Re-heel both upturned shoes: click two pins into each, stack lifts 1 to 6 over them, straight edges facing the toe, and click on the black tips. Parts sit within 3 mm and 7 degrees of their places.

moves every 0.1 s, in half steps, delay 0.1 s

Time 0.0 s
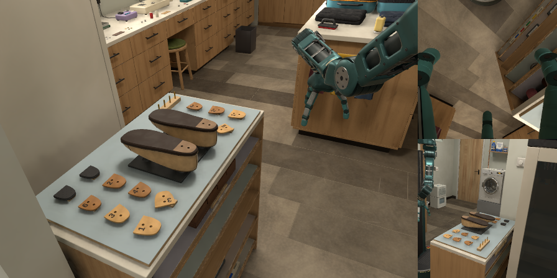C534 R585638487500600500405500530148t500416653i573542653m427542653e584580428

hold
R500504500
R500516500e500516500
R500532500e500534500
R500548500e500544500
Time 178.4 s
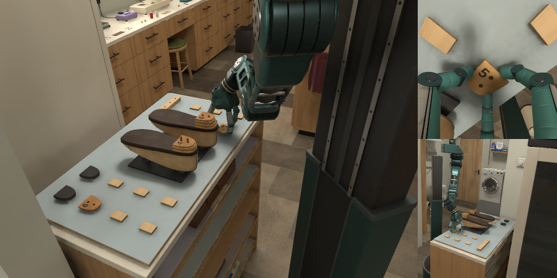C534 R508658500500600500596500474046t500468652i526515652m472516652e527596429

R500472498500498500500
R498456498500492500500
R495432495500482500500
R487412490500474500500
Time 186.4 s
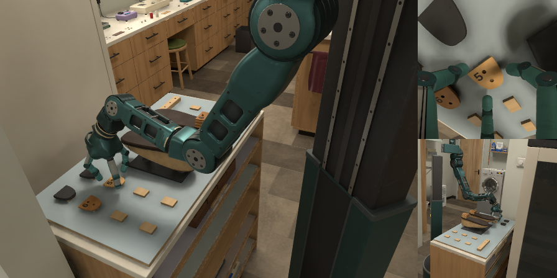C534 R421654433500600500600500493065t500459652i535520652m465520652e494606396

R500500500500524500500
R500500500500514500500
hold
R500500500
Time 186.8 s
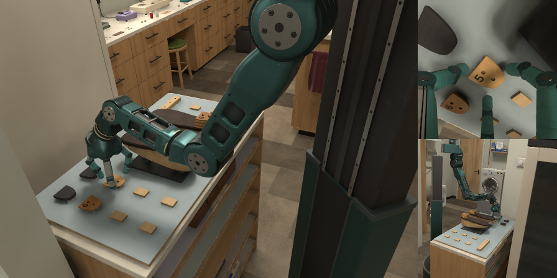C534 R421654433499600500596501474065t500459652i535520652m465520652e494607394

hold
hold
R500514500t500505500i495497500m505497500
R502526500500498500500t500511500i490494500m510494500
R502522500t500512500i490494500m510494500
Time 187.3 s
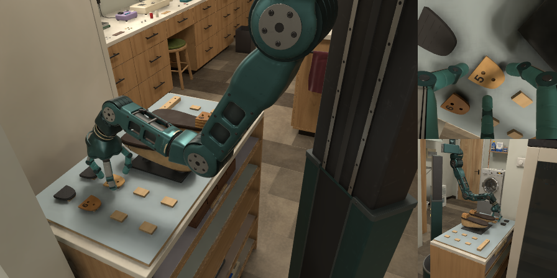C534 R421655433500600500596501473063t500460652i535520652m465520652e494607394

Rt500502499i496498499m504498499
Rt500505498i492495497m509495497
Rt500510496i486492494m515491494
Rt500513496i484491493m516491493
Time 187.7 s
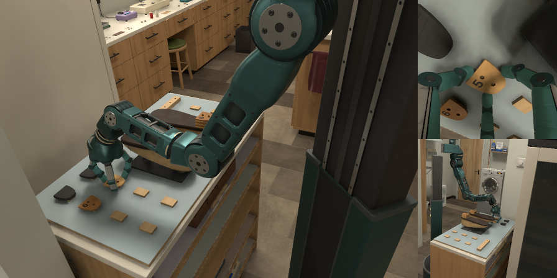C534 R422658433500600500597500474048t500468652i528516652m472516652e495607394

R500498500i484491494
R500482500
R502460500m515491494
R506436501
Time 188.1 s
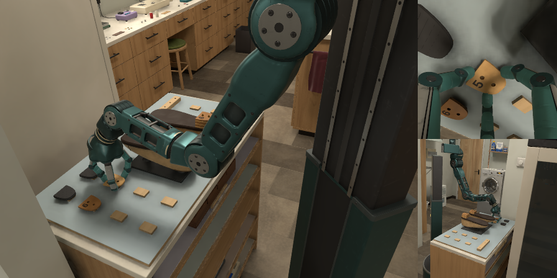C534 R422656433500600500597501474045t500469651i527516652m473515652e495607394

R512420502500502498500
R524408504500504498500
R539408508
R559418511498504500500
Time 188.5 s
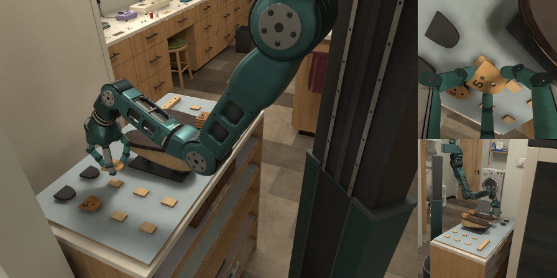C534 R424640434500600501596500473045t500469651i527516652m473515652e494606395

R575432513498504500500
R589450515498504498500
R596466518500504498500
R602482519
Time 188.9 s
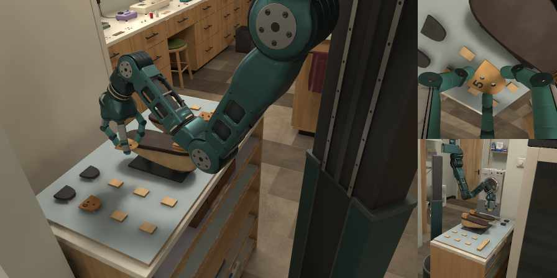C534 R439626436499600500595501470045t500469651i527516652m473515652e498607398

R602492519498502498500
R598500519498504498500
R590502517
R577502513
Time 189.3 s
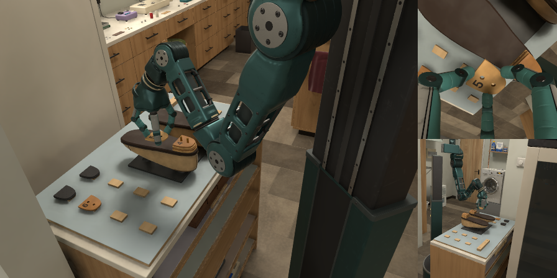C534 R460623440499600500595501468045t500469651i527516652m473515652e508611397

R561500511500502500500
R544500506
R530500504500502498500
R516500502
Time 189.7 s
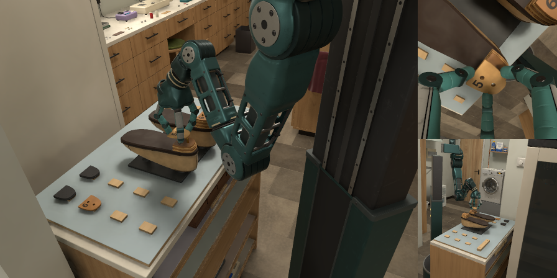C534 R474623442499600500594501466045t500469651i527516652m473515652e515612396

hold
hold
hold
R498508502
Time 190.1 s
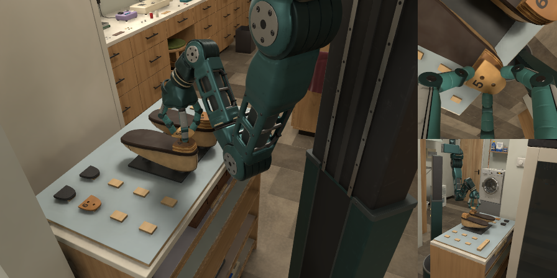C534 R476623443500600500594500466045t500469651i527516652m473515652e516612396

R496514501
R498514500
R500510500
R500510500
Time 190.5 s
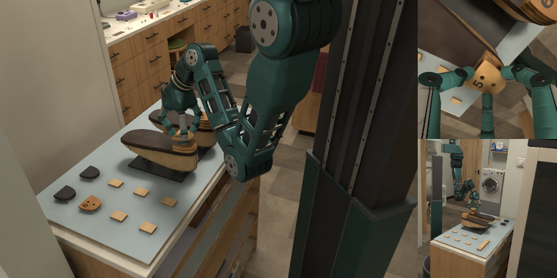C534 R475625443500600500594500466045t500469651i527516652m473515652e516613395

R500514500
R500520500
R500524500
R500516500
